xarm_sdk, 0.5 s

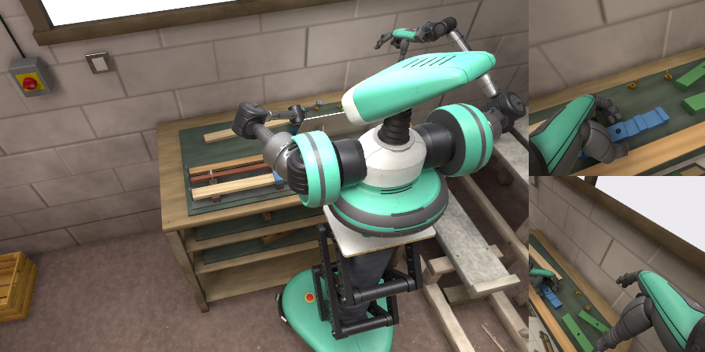R 546 -270 351, 15 27 -95, 89 38 25, 96, tips 15 -12 123, 24 105 124, 6 106 125, -10 40 66, -21 39 60. L 592 14 32, 2 -42 -91, -100 -3 -1, 40, tips 15 -19 124, 24 -75 126, 7 -75 125, -10 -40 66, -22 -39 59. Base. Camera -578 442 1141, 64 -12 -76, -23 -97 -4
right.set_servo_cartesian([546.4, -269.9, 351.3, 165.1, -10.7, 116.1])
right.set_gripper_position(850)
right.move_thumb(15.1, -12.3, 123.0)
right.move_index(23.9, 105.4, 124.3)
right.move_middle(5.9, 106.3, 125.3)
right.move_ring(-9.9, 40.1, 66.1)
right.move_little(-21.2, 38.8, 59.8)
left.set_servo_cartesian([592.4, 14.2, 32.2, -179.5, -24.8, -88.5])
left.set_gripper_position(358)
left.move_thumb(15.3, -19.3, 124.4)
left.move_index(23.9, -74.7, 125.7)
left.move_middle(6.6, -74.6, 125.4)
left.move_ring(-9.8, -40.2, 66.0)
left.move_little(-21.7, -39.2, 59.1)
base.move(0.0, 0.0, 0.0)

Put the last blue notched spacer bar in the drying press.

right.set_servo_cartesian([546.1, -269.9, 351.4, 165.1, -10.7, 116.1])
right.move_thumb(14.9, -12.0, 123.1)
right.move_index(23.1, 105.6, 124.3)
right.move_ring(-10.0, 40.2, 65.8)
right.move_little(-21.4, 39.3, 60.0)
left.set_servo_cartesian([592.4, 14.1, 32.5, -179.5, -24.8, -88.4])
left.set_gripper_position(85)
left.move_thumb(17.2, -50.2, 115.8)
left.move_index(22.2, -55.5, 122.1)
left.move_middle(5.7, -56.9, 120.8)
left.move_ring(-9.8, -40.2, 63.0)
left.move_little(-20.7, -39.2, 56.1)
